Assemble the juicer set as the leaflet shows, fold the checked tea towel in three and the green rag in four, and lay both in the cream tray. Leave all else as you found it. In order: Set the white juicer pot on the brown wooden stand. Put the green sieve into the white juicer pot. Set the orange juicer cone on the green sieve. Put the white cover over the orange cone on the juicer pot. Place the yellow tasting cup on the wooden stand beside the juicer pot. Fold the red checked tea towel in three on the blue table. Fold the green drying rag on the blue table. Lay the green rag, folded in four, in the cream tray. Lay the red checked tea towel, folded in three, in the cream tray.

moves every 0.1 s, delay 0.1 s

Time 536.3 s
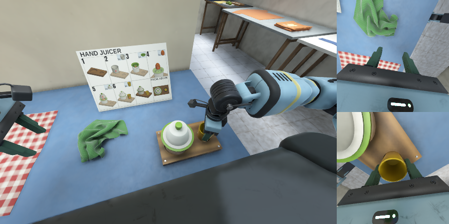C552 R539611309500600500525500597064e616549302 L411574281500600500527500404056e362536224 E485552

R500500500500500500528
hold
hold
hold
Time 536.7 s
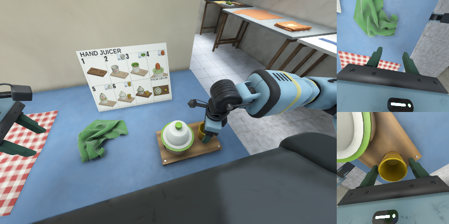C552 R539611309500600500525500597092e616549302 L411574281500600500527500404056e362536224 E485552

hold
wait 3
R500486500 L509498499500500500484
R500471500 L519496499
R500458500 L528494499
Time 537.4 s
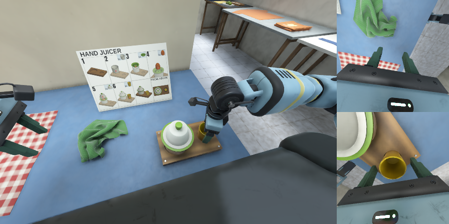C552 R539604309499600501525500597092e617546302 L415573281500600500527500404041e363535226 E485552

R500451500 L532494499
R500447500e498474501 L527495498
R500447500 L518496499
R499451501499502500500 L509498499
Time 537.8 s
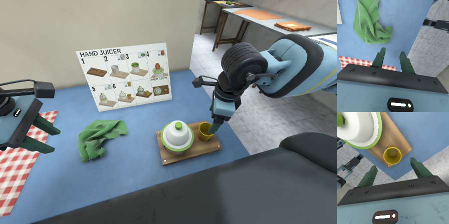C552 R539582309500600501525499597092e616536302 L426571280499600500527500404040e366533235 E485552

R498459502499504500500
R499475501500510500500
R499490500500515500500
R500498501500518500500
